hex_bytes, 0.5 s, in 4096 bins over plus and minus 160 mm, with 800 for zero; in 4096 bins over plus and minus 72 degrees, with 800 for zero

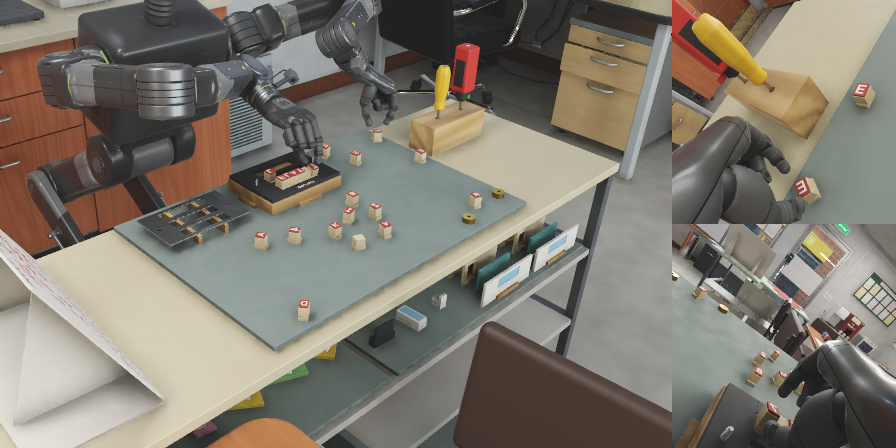R -20 713 1421, 33 88 -34, 62 -47 -63, 15, tips 15 26 124, 15 68 125, 7 44 74, -10 40 66, -22 39 59. L 130 730 1665, 0 100 0, -96 0 -27, 14, tips 15 -26 125, 15 -68 125, 6 -43 74, -10 -40 66, -21 -39 59. Base. Camera 793, 2 52 85, 100 -4 0

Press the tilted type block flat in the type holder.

8007D287F800800800D90800800800800800800800800800800800800800800800800800800800800800DA0800800800800800800800800800800800800800800800800800800
